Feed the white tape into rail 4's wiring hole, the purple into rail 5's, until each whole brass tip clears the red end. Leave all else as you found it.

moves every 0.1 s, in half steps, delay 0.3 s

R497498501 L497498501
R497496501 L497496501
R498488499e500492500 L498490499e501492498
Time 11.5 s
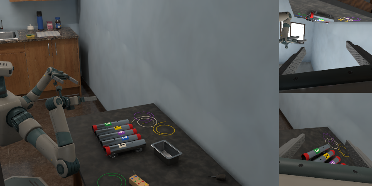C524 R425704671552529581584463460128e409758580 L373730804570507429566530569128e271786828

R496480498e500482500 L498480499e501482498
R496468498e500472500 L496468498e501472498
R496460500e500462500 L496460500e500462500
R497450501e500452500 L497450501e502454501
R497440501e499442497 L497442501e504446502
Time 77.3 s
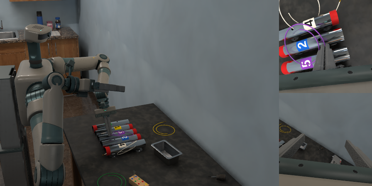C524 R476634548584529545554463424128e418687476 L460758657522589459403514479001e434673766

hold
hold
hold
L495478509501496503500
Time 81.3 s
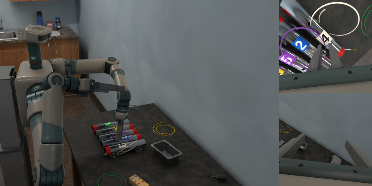C524 R476634548584529545554463424128e418687475 L474755639489597478478476405020e457669733

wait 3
L491498509502512492500
L484496518505526482500
L478496525506536476500
L475496525505538473500
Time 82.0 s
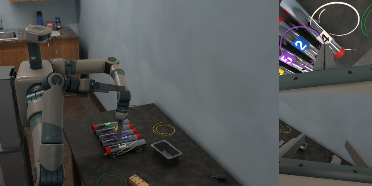C524 R476634548584529545554463424128e418687475 L474755639489597478478476405001e457669733

L474498527501536473500e489482526
L477498526499536472500
L478500529497536471500
L478502529496536473500
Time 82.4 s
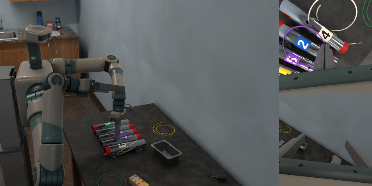C524 R476634548584529545554463424128e418687475 L471755643499598483456484412001e455666736

L480504530494536472500
L480506530492536473500
L480508530492536473500
L482508531491536475500
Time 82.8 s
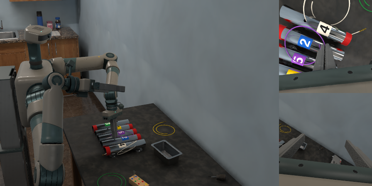C524 R476634548584529545554463424128e418687475 L467755648512597479436492424001e451665744

L482510529490538477500
L484510530490538477500e450514564
L486514531489540478500e449510559
L487512529490538481500e452504554
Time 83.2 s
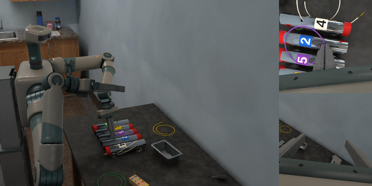C524 R476634548584529545554463424128e418687475 L464756653522593470420500441001e444668755

L492510520493526487500
L494504511497512494523
hold
hold
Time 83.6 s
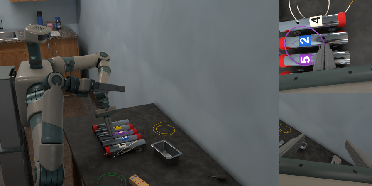C524 R476634548584529545554463424128e418687475 L462759658525588459408508461001e435670765

hold
hold
hold
L490470515
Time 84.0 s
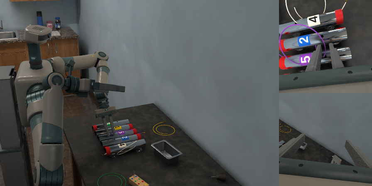C524 R476634548584529545554463424128e418687475 L462759658525587457407509464024e435670766

L484440526
L486408522
L492394511503500499540e491400509
L500390500510500498540
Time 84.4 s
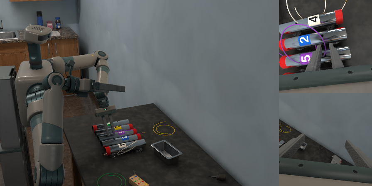C524 R477634548584529545554463424128e418687475 L461755660526587458407509463024e433666768

L503396495521500500540
L505406496531498501540
L505410498538496500540
L505412503544496498524e537358391
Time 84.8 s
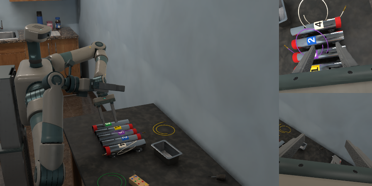C524 R476634548584529545554463424128e419688476 L460736661526589462408512464082e433648766

L503418504544496498500e528368391
L501442503532498499500
hold
hold
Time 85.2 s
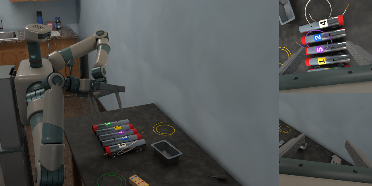C524 R476634548584529545554463424128e419687476 L462721661527595486408521466128e440624749

hold
L498498504
hold
hold
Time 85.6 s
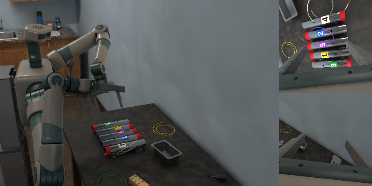C524 R476634548584529545554463424128e419687476 L462718662527596493409524467128e441619744

hold
hold
hold
hold
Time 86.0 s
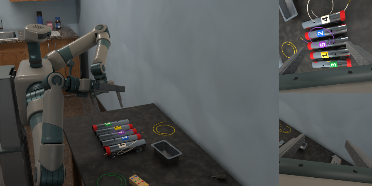C524 R476634548584529545554463424128e419687476 L462717661527596493409524467128e441619744

hold
hold
hold
hold
hold
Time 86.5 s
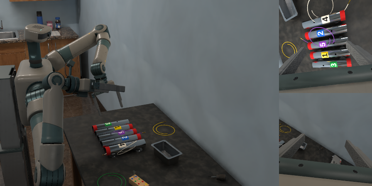C524 R476634548584529545554463424128e419687476 L462717661527596493409524467128e441619744

hold
hold
hold
hold
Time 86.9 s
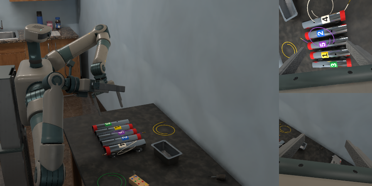C524 R476634548584529545554463424128e419687476 L462717661527596493409524467128e441619744

done
